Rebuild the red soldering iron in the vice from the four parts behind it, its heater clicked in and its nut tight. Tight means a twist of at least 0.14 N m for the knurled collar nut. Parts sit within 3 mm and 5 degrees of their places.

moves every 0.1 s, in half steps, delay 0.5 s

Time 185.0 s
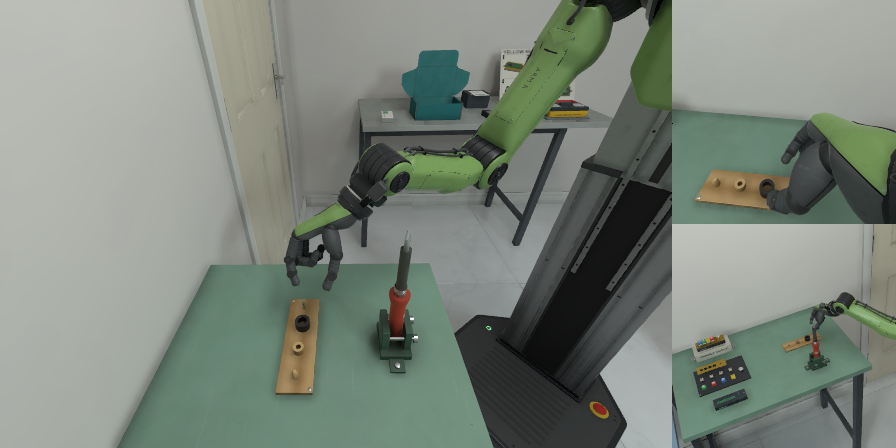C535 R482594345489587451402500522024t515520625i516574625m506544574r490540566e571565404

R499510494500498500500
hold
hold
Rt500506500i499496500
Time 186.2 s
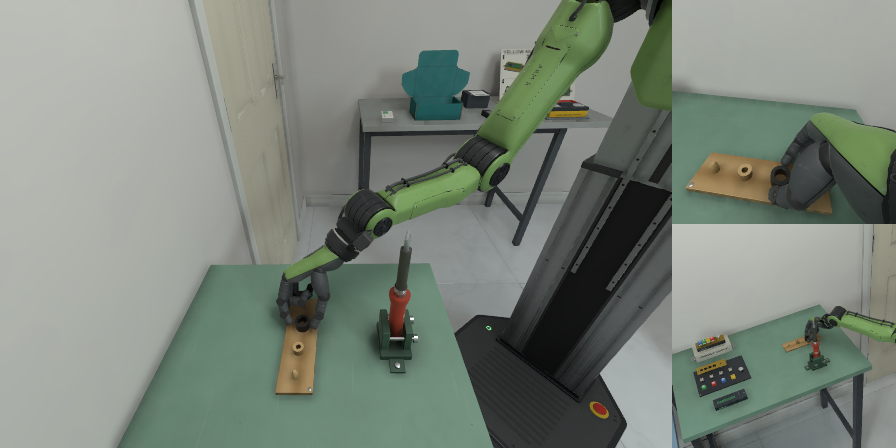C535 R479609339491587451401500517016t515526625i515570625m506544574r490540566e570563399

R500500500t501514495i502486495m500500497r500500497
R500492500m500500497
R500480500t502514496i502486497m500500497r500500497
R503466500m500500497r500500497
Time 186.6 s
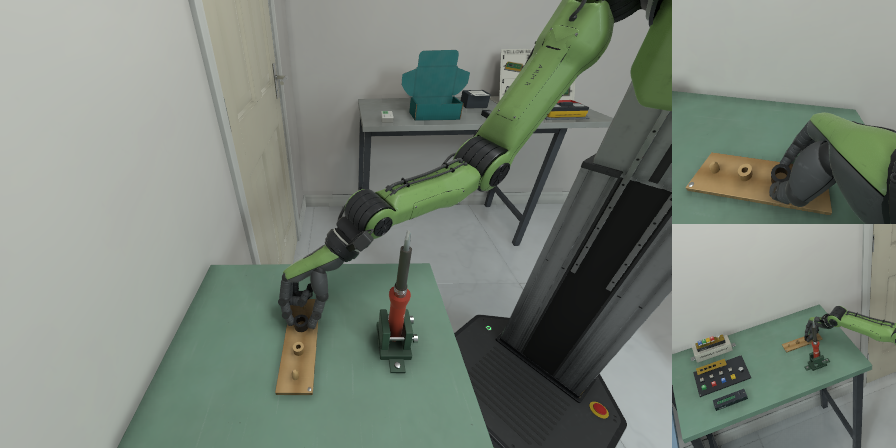C535 R479609339491586451401500517011t515530625i515567626m506544574r490540566e570563399

R508450499500500500500i502486496m500500497
R515434497m500500497r500500497
R522418495
R526408493t501515496i502487496m500500497r500501497
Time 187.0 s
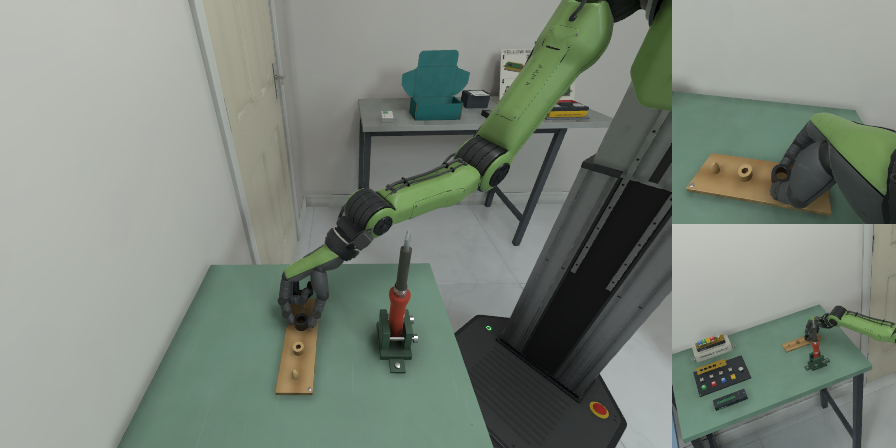C535 R479607340491587451401500517009t515530624i515565625m506544571r490540563e570563399

R529402492
R530400491500498500500m500500497
R530400491500496500500m500501498r500501499
R531400489
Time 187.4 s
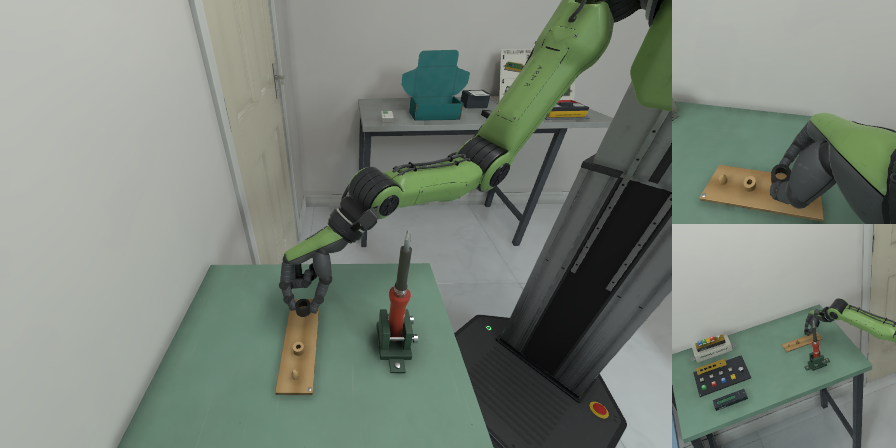C535 R481594339491587451401500517009t515530624i515565625m506544567r490540559e571564400

R534400489501496498500
R543406488501492498500t502514496r500501499
R554416486500490500500
R568434482500486500500
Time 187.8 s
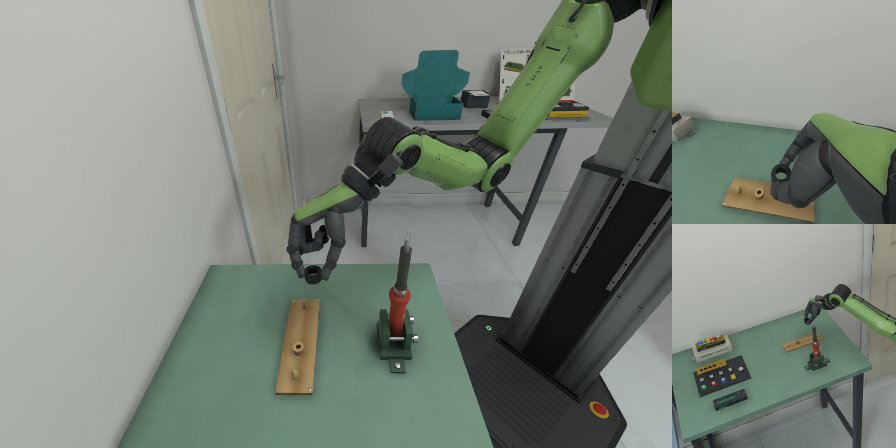C535 R487573338491586450401499516009t515530624i515565625m507544564r490542557e570564399

R579458481500482500500
R577480479500480500500
R568498482500482500500
R555504485501484498500
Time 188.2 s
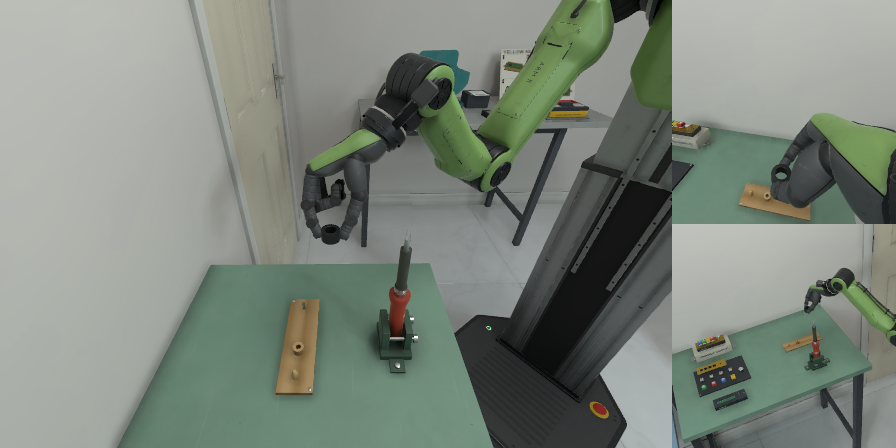C535 R496553336494586450401499512010t515530624i515565625m506545563r490543556e568561393

R540506488501488498500
R523504493
hold
hold
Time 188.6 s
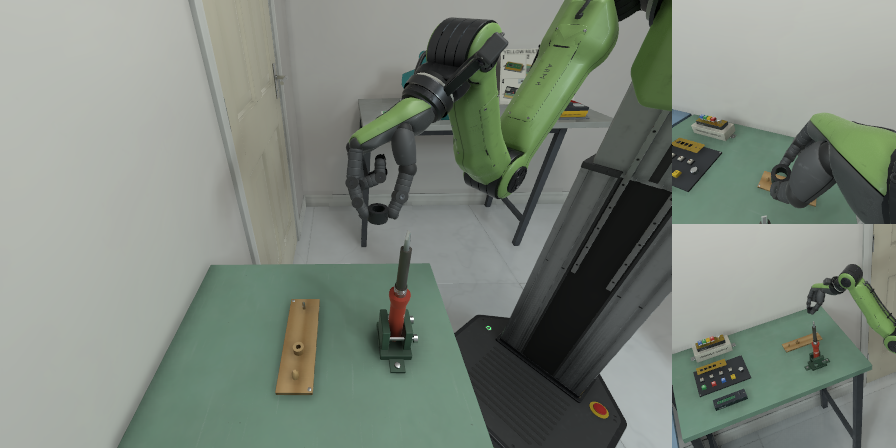C535 R512548333499586450400499499010t515530624i515565625m506545563r490543556e574563388

R501502498500500500500
hold
R501500498
hold
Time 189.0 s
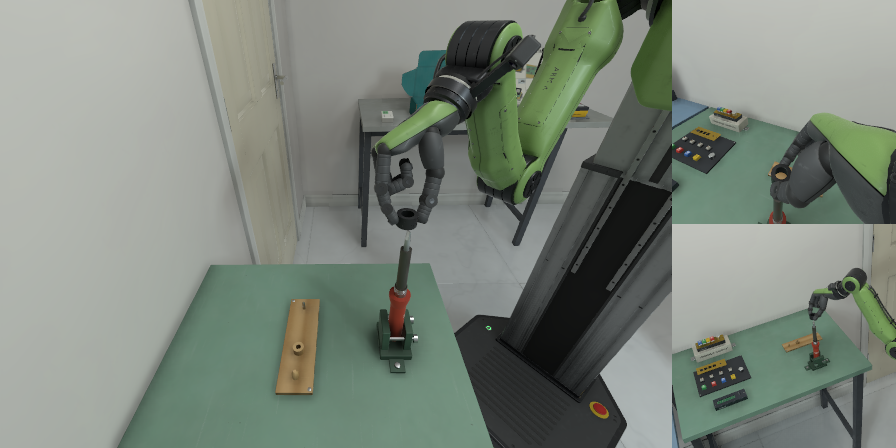C535 R518549332503587450400499494010t515530624i515565625m506545563r490543556e578564386

hold
R500500497500500500500
hold
hold
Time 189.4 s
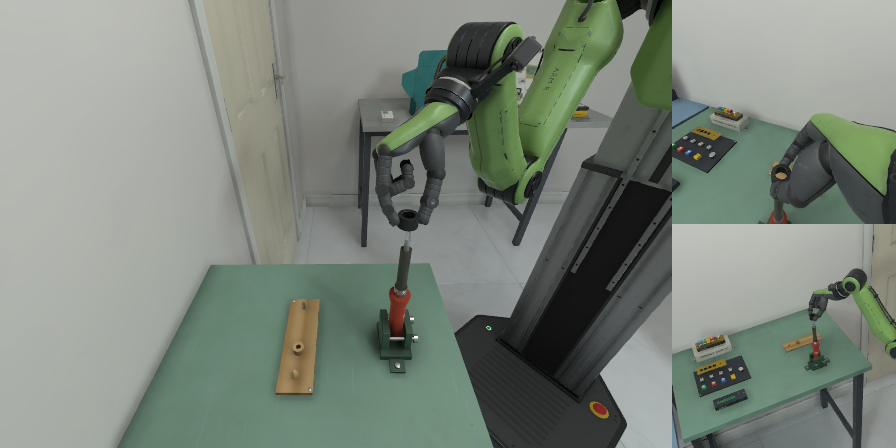C535 R518549332503586450400500493010t515530624i515565625m506545563r490543556e579564386

hold
R502514501
R504528501502498501500
R506536499
R504536498
R503534500
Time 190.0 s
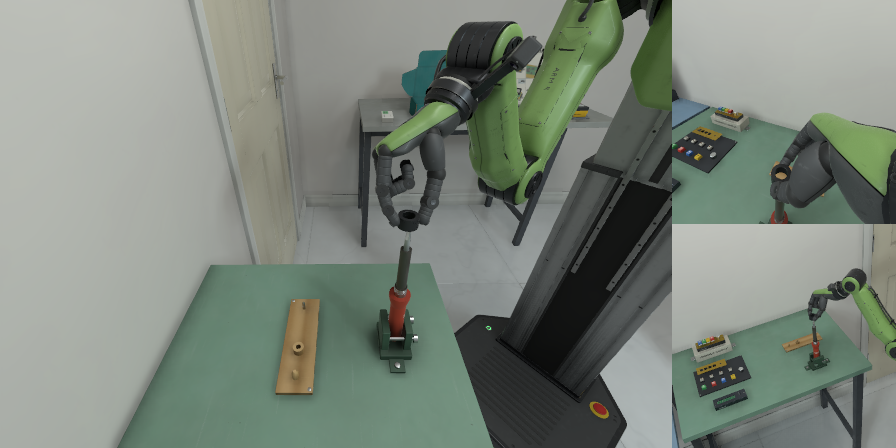C535 R518549331503586450400500493010t515530624i515565625m506545563r490543556e579564386

R502530501
R500526500
R500528500
R500532500
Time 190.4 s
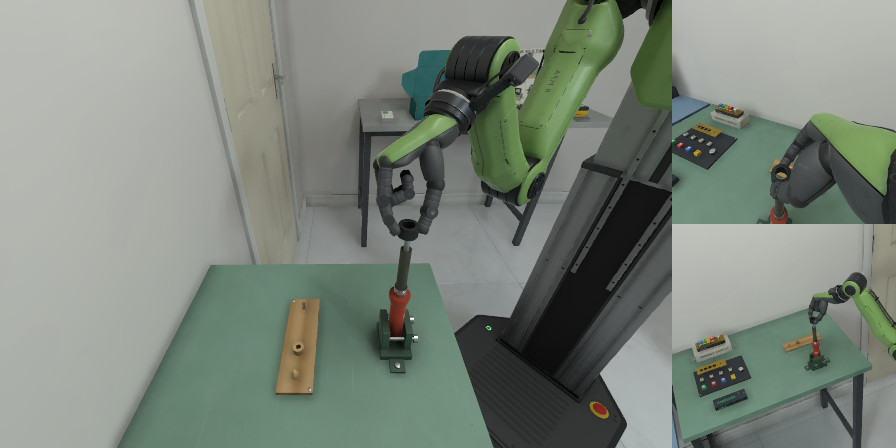C535 R518555332503587450400499492010t515530624i515565625m506545563r490543556e583567389

R500534500
R500538500
R500542500
R500544500
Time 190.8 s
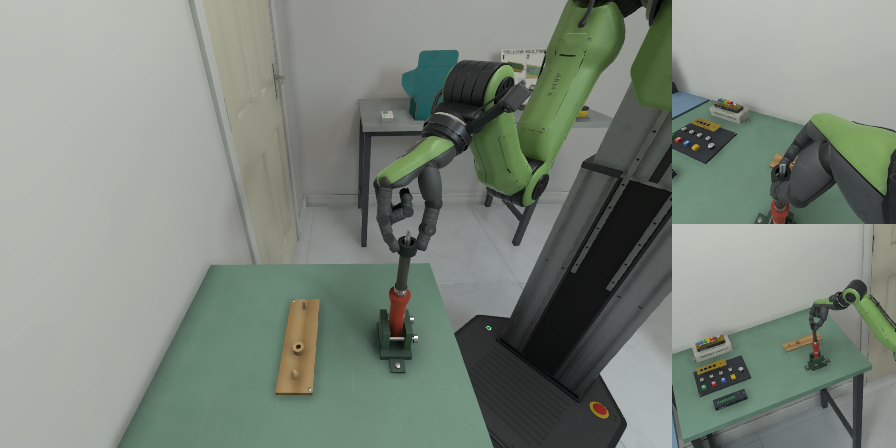C535 R519561332503587450400499492010t515530624i515565625m506545563r490543556e587569391

R500540500t503514496
R500532500
R500522500498502499500
R502512501493508499500
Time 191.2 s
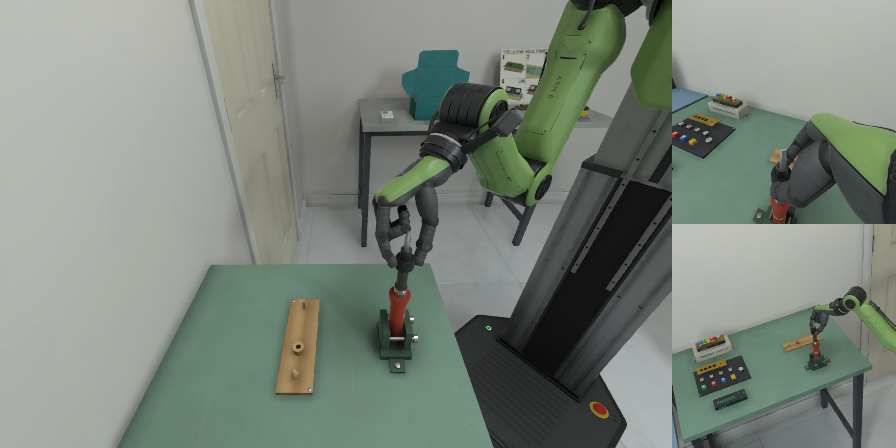C535 R519568332503587450400499492010t515530624i515565625m506545563r490543556e590571394

R502506501486512499500
R503502502480516500500
R503504502474518500500
R503504502473518502500
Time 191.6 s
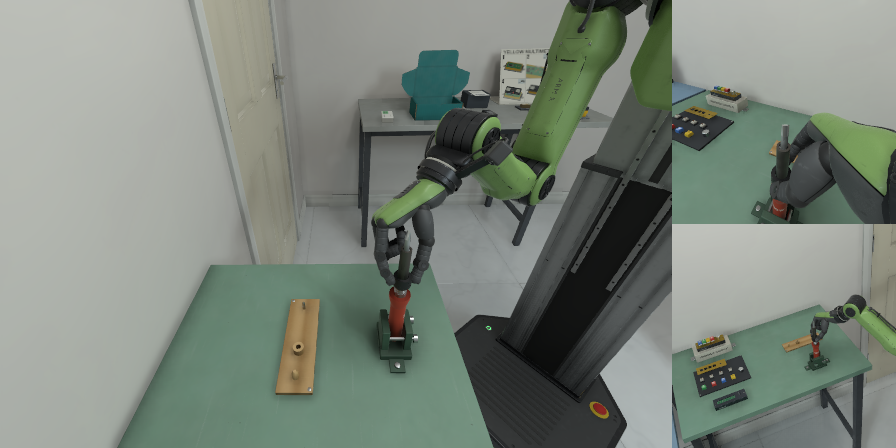C535 R518576332503587450400499492010t516530624i515565625m506545563r490543556e593572396

R503504502473516502500
R503504502473516502500
R503504502473514502500
R502504501476512504500
